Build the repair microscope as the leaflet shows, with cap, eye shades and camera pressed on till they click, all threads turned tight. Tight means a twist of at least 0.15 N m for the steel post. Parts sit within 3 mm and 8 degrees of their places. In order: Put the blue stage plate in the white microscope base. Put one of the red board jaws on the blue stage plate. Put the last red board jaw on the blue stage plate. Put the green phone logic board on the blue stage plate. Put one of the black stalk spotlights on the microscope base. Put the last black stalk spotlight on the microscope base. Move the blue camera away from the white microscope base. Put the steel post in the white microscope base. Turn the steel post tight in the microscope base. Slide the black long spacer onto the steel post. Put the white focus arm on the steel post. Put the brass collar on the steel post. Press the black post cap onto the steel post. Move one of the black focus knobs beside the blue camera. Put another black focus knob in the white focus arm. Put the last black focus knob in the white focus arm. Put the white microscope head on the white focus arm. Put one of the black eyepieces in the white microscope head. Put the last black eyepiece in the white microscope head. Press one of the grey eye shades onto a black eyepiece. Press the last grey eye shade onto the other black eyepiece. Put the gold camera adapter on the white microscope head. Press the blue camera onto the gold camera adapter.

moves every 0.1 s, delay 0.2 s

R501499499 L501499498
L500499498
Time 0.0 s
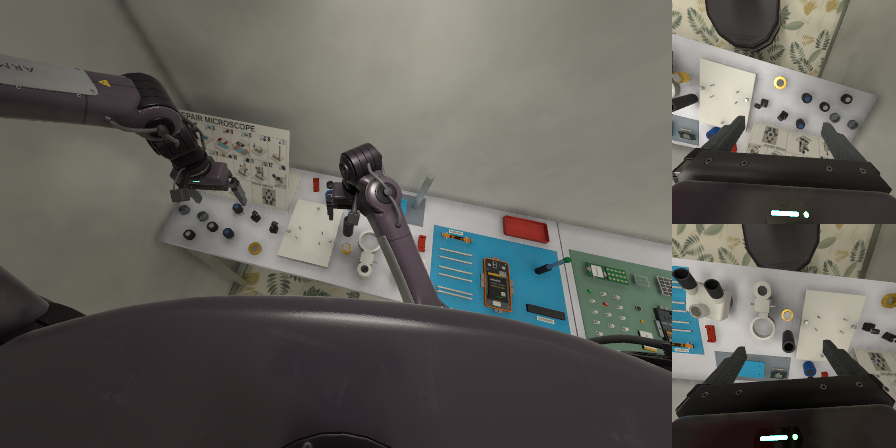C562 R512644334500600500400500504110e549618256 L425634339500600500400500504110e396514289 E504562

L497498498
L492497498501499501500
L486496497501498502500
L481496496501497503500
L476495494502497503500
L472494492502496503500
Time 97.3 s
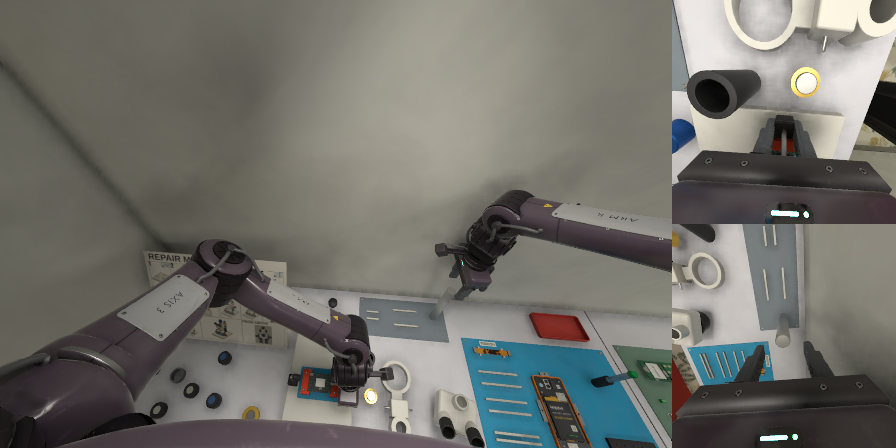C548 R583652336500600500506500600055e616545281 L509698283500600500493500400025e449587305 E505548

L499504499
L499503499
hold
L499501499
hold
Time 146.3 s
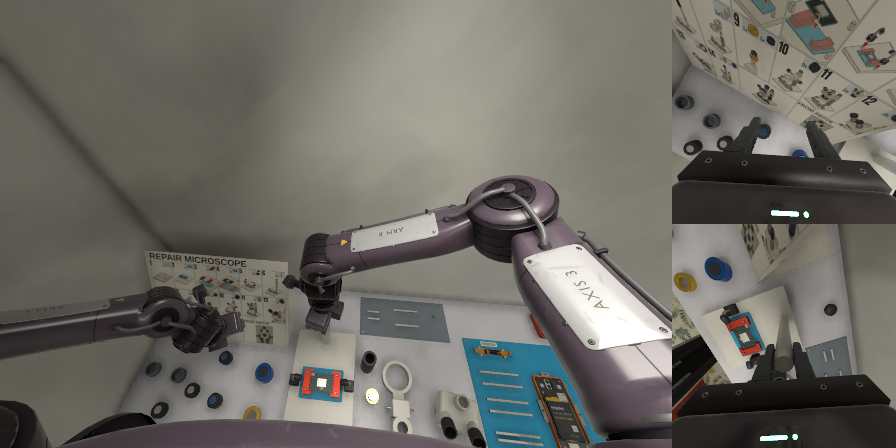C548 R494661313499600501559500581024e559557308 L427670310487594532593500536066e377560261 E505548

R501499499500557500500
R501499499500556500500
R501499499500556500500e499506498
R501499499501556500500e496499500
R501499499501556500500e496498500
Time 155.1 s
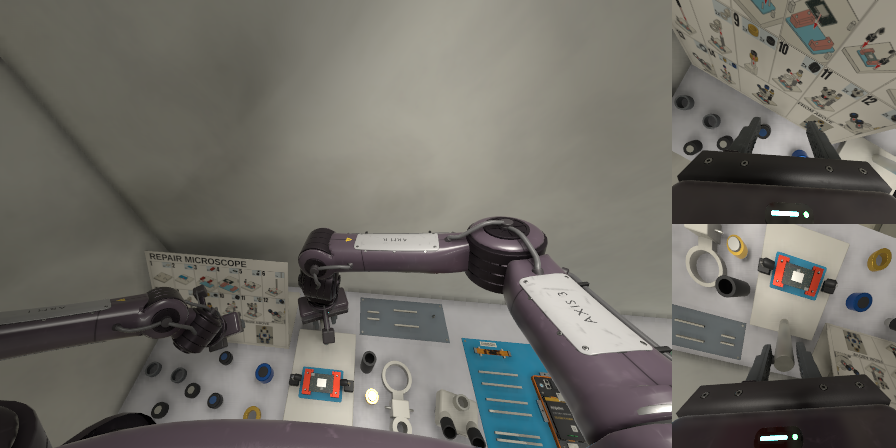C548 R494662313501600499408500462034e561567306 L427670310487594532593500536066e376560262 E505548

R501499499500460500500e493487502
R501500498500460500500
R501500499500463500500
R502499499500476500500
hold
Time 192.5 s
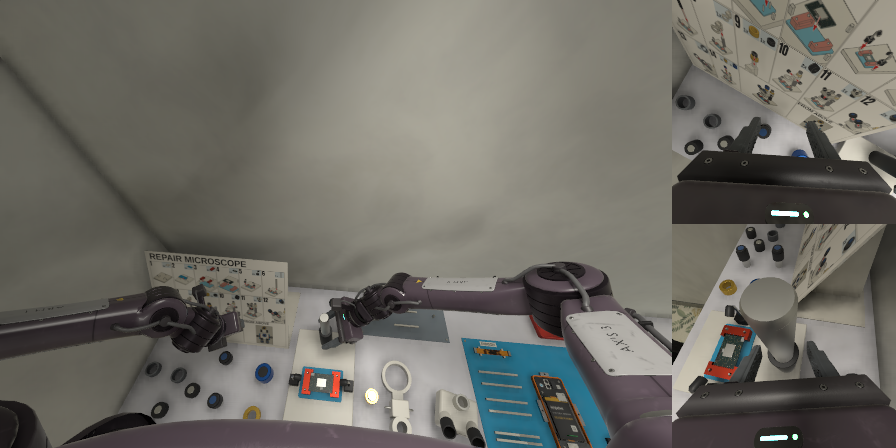C548 R491684313434574487480500598064e588582294 L427670310487594532593500536066e376560261 E505548

R515484501
R519480502
R519480502
R517483500499501499500
R512491497496503498500
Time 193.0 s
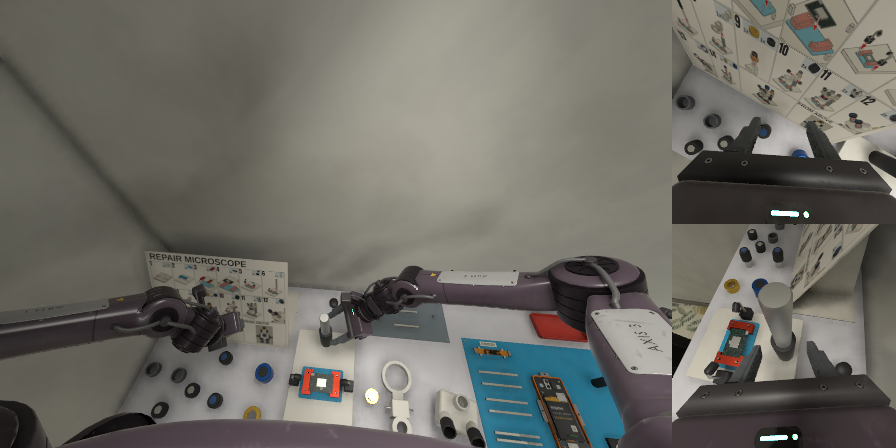C548 R499676314434574488480499598064e596576293 L427670310487594532593500536066e376560261 E505548

R512498491492507495500
R518502482486514490500
R525504476481521486500
R526506472480524484500
R526507471481525483500
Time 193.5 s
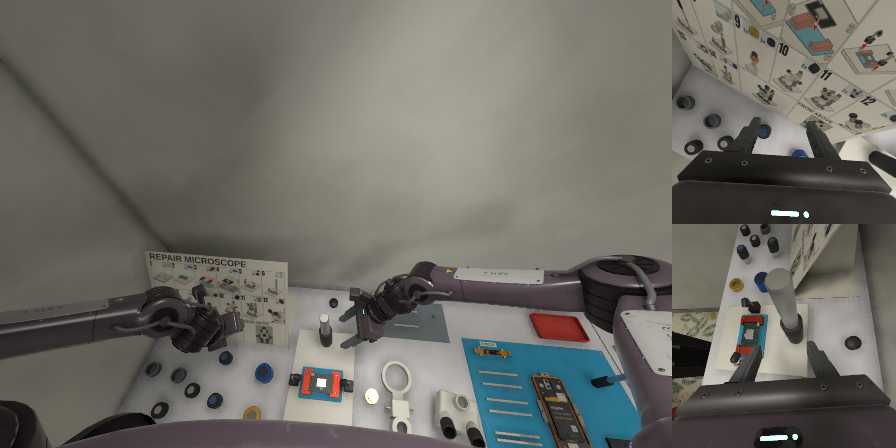C548 R508674308443581485503520598064e602573290 L427670310487594532593500536066e376560261 E505548

R526507472482526483500
R526507472483527483500
R526507471484527482500
R526507472486528481500
R526507472488528481500
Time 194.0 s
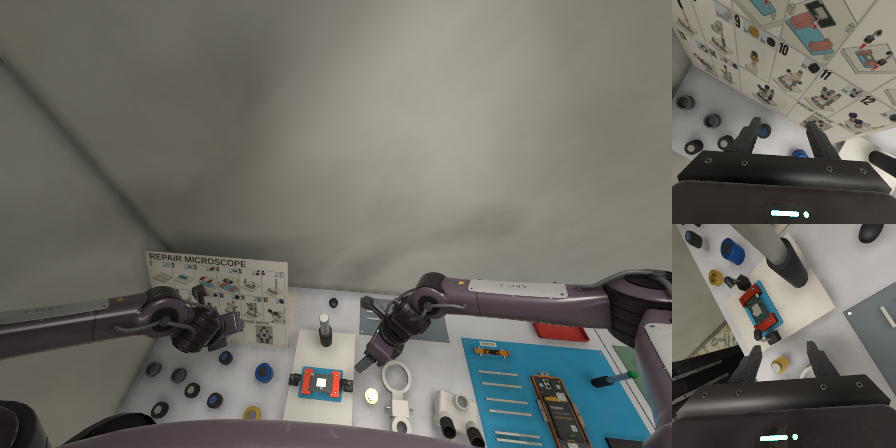C548 R523678293463591480558539572064e607574285 L427670310487594532593500536066e376560261 E505548

R526506471489528481500
R526506472491529481500e501503497
R525506473493529481500
R523505475494526482500
R519506479496522485500
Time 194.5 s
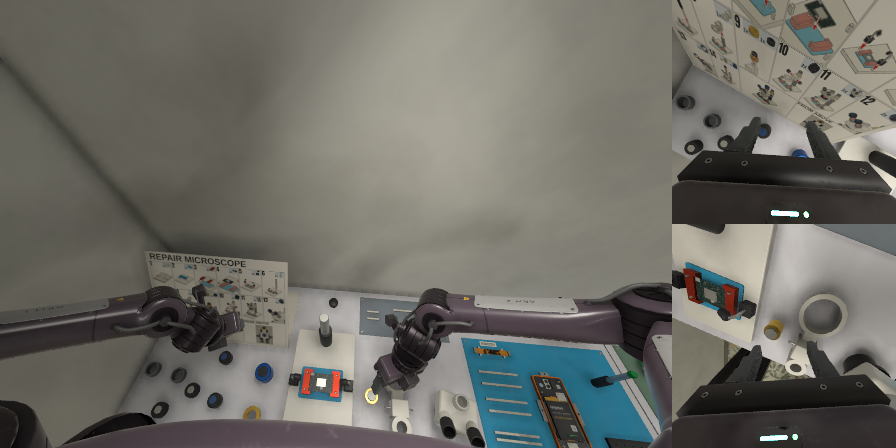C548 R537682279486596477596519522064e609577282 L427670310487594532593500536066e376560262 E505548

R515508483497518488500
R511509488498512492500
R505509494500506496500
R502508498
R500504499500500500500
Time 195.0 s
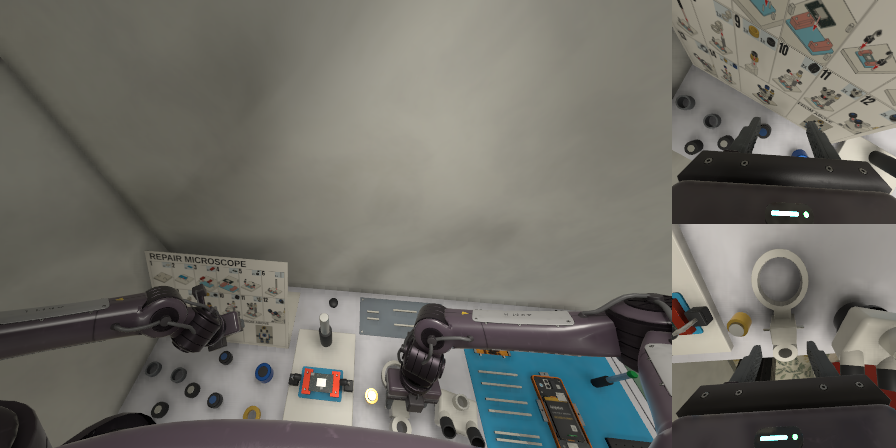C548 R544687272498597475600500493064e608581281 L427670310487594532593500536066e376560262 E505548

hold
hold
hold
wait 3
R501504499
R501510499
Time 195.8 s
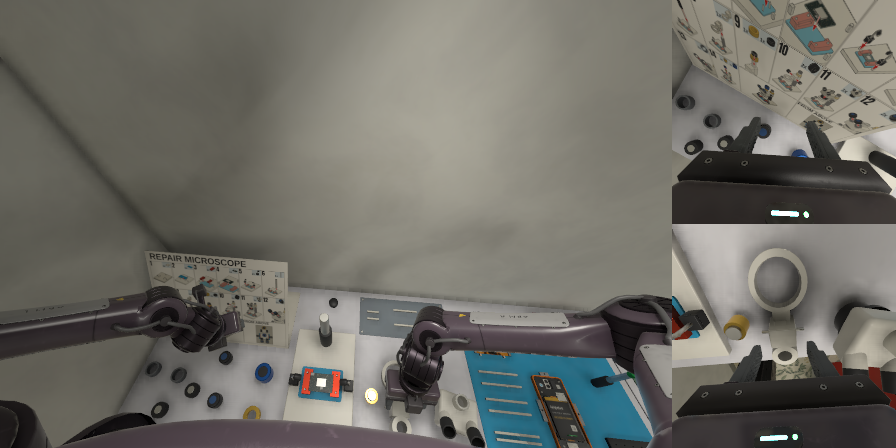C548 R544688272498597475600500493064e608581281 L427670310487594532593500536066e376560262 E505548

R500516498
R500520499
R501518499
R501512499
hold
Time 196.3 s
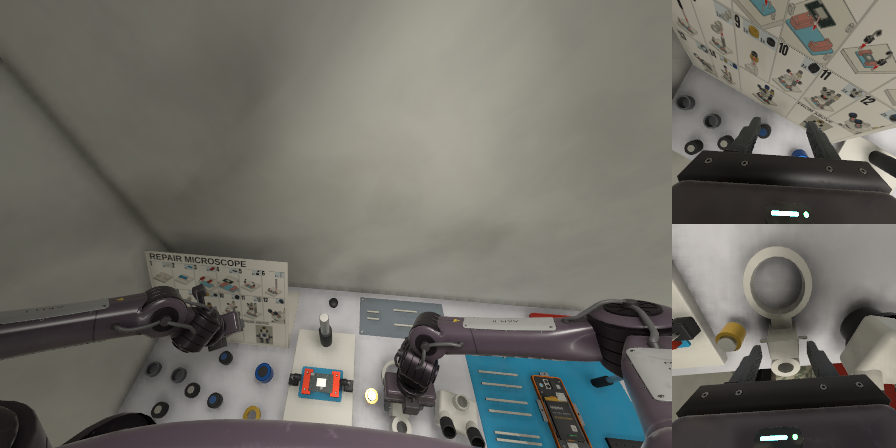C548 R544696272498597475600500493064e605585280 L427670310487594532593500536066e376560262 E505548

R500501499
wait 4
R501500499500500500460
R501500499500500500460
R501500499500500500460
hold
R500499499500500500460
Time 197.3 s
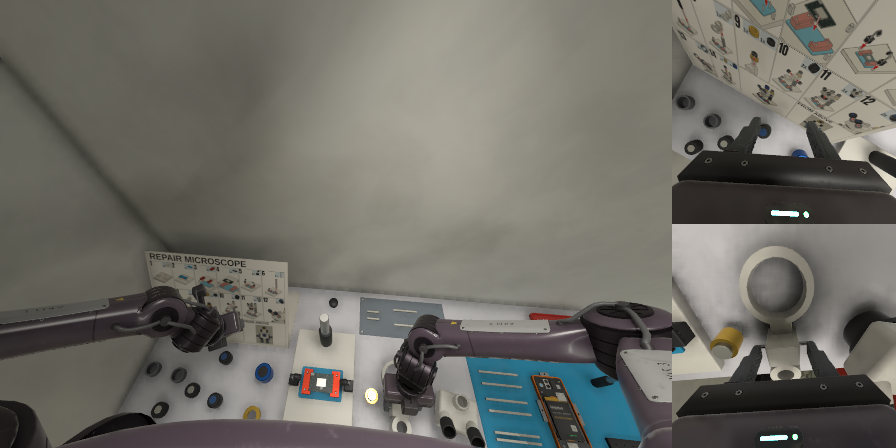C548 R544698272498597475600500493062e605586280 L427670310487594532593500536066e376560262 E505548

R501499499500500500460
R500500499500500500490
R500499499500500500490
R500496499500500500490
R501489499
R498482501501495501500
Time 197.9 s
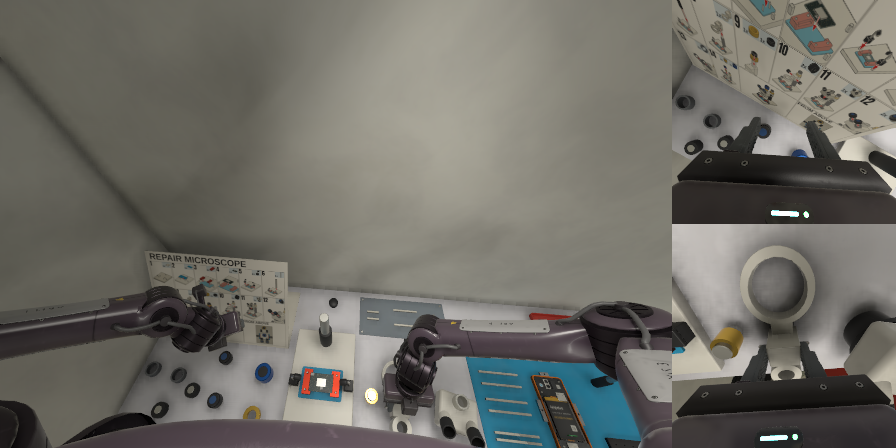C548 R544698271498597474600500493043e605586280 L427670310487594532593500536066e376560262 E505548

R493476504502487503500
R488471508504479505500
R483468512506471506500e493483518
R481468513507466506500e488482521
R481470513506464506500e487483520
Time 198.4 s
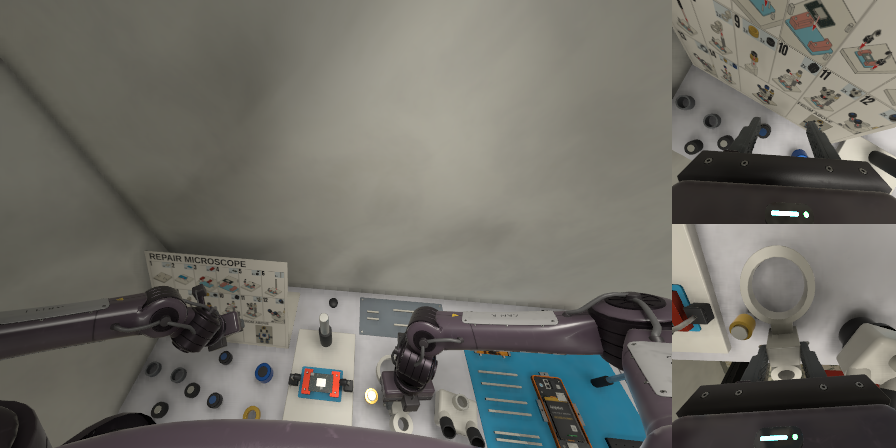C548 R539684275499598480597506524043e604580285 L426669310487594532593501536066e376560262 E505548

R482472512506464505500e486484518
R482474512506464505500e483484518
R482475513507464504500e483482518
R483476513507464503500
R483477512506463502500
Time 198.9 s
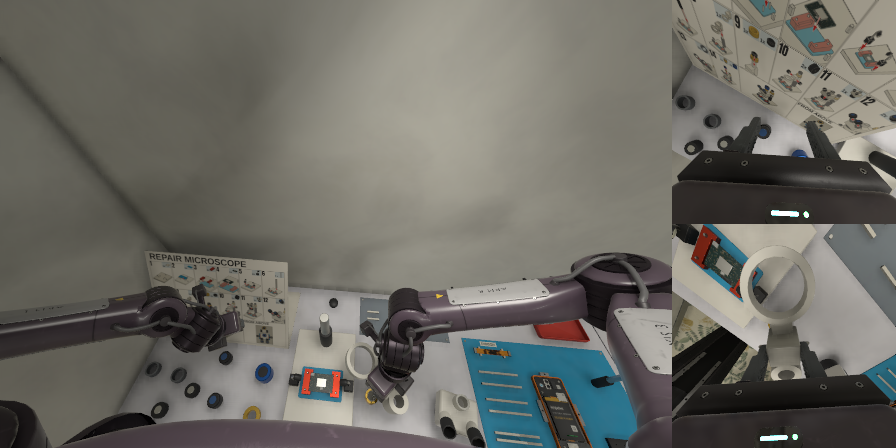C548 R529671281500599490564508577043e596570295 L427670310487594532593500536066e376560261 E505548

R483479512506464501500
R482479512506464500500
R482479512506463499500
R482480511506464499500
R482480511506464498500
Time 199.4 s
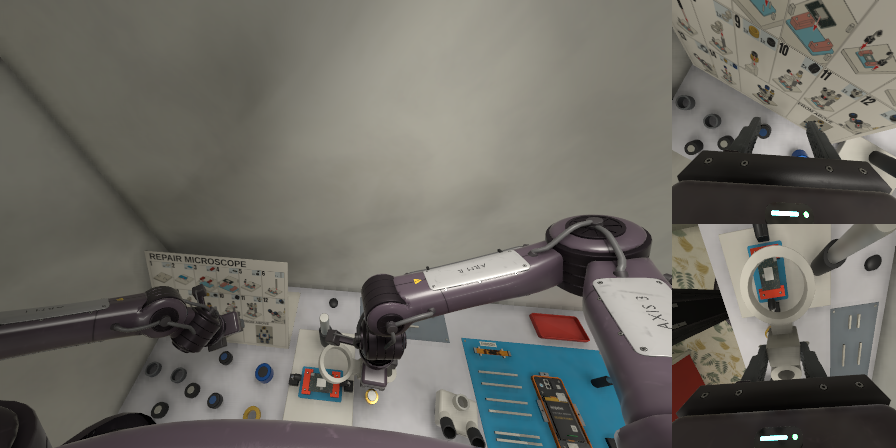C548 R519659289501600502498498600043e583561303 L427670310487594532593500537066e376560261 E505548

R481480512506464497500e471469511
R480480512506464496500e467463509
R480480512506464495500e470470506
R479480512505464494500
R479479512505465494500
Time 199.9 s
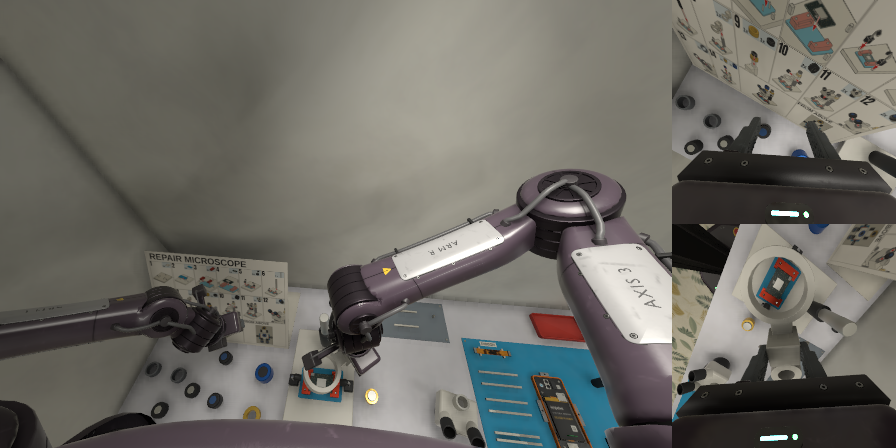C548 R508649295501599514434491574043e567546308 L427670310487594532593500536066e376560261 E505548

R479480511505467494500
R481482510505471494500e473477497
R483485508504476494500e472471494
R488492505503483496500e479481495
R493500503502490497500
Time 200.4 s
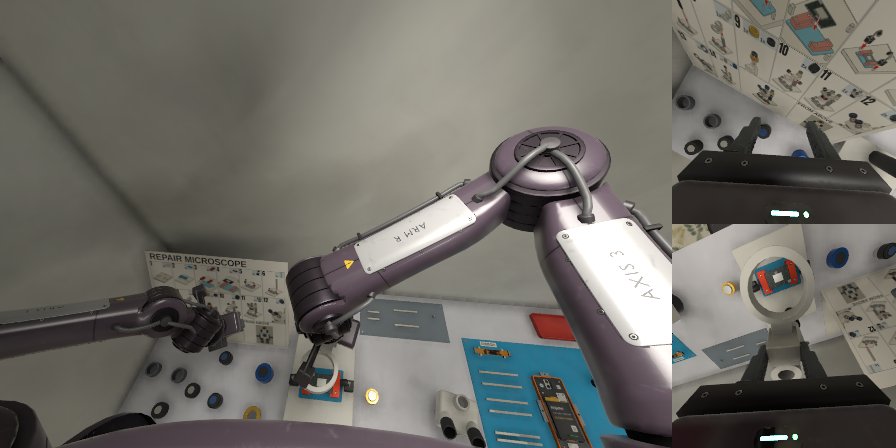C548 R496640302501597524402496521043e553533306 L427670310487594532593500536066e376560261 E505548

R498505501501495499500
R500506499500498500500
R501505499
R501503499
R501501498
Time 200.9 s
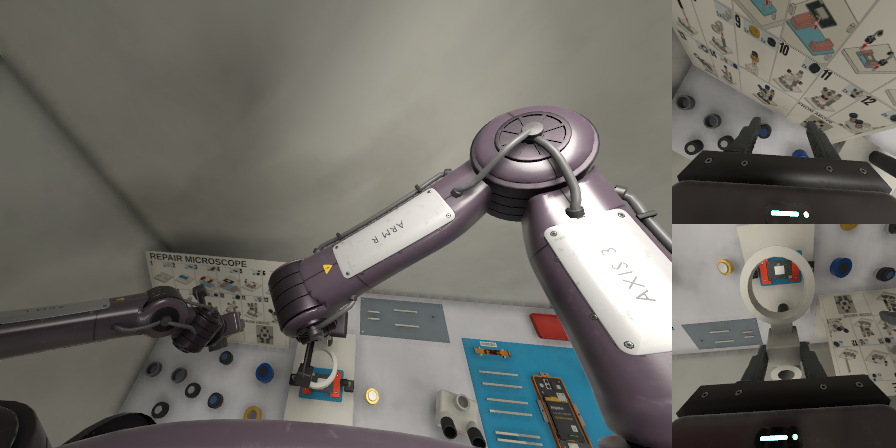C548 R493642303502597526400500507043e549534306 L427670310487594532593500536066e377560261 E505548

hold
hold
hold
hold
hold
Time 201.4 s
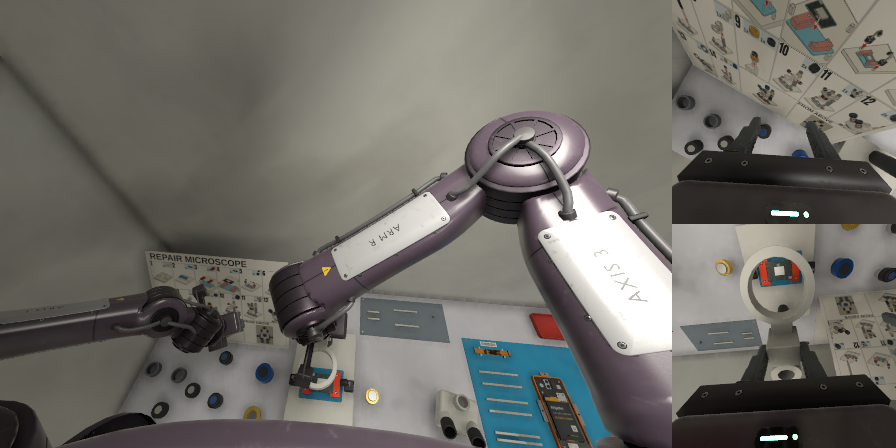C548 R493643303502597526400500507043e549534306 L427670310487594532593500536066e377560261 E505548

R501498499
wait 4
R501499499
R501500499
R501502499
R501504498
R501503498
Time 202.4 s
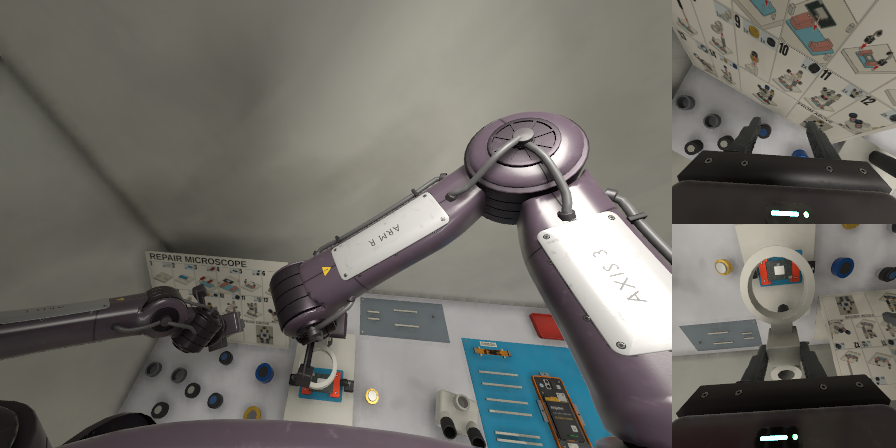C548 R493644304502597526400500507043e549535306 L427670310487594532593500536066e377560261 E505548

R501502498
R501502499
R500503499
R501503499
hold
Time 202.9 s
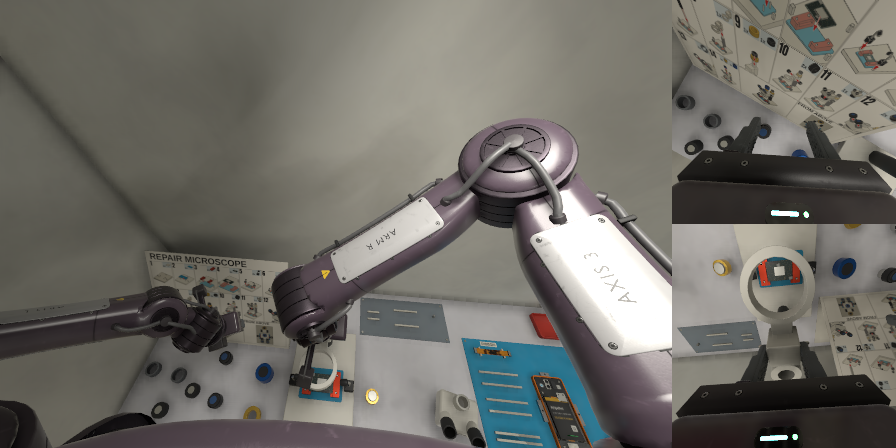C548 R493646304502597526400500507043e548536306 L427670310487594532593500536066e377560262 E505548

R501499498
hold
hold
R501504499
R501510499
R501518499
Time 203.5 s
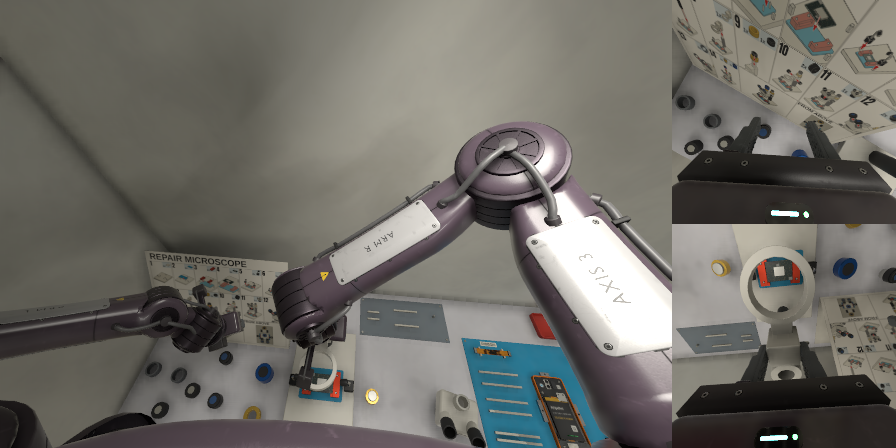C548 R493648304502597526400500507043e548538306 L427670310487594532593500536066e377560261 E505548

R501523499
R501526499
R501525499
R501523499
R501520499e500520500
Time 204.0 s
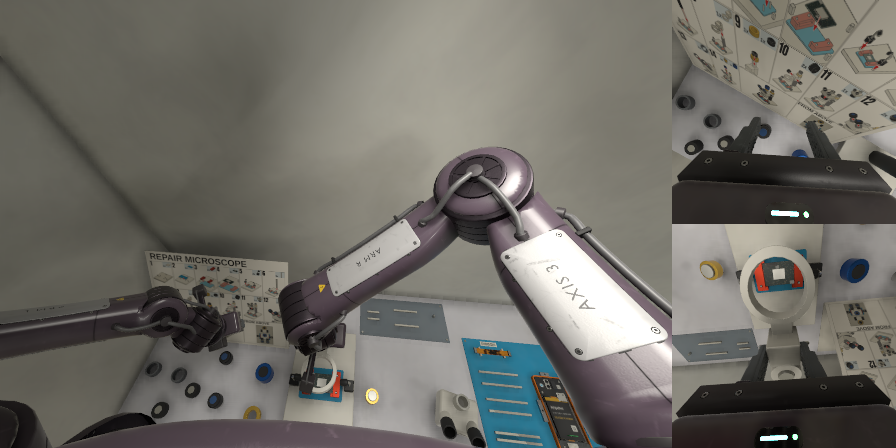C548 R493662304502597526400500507043e544546306 L427670310487594532593500536066e377560262 E505548

R501513499e505519500
R501506499e505513500
R501502499e503507500
hold
hold
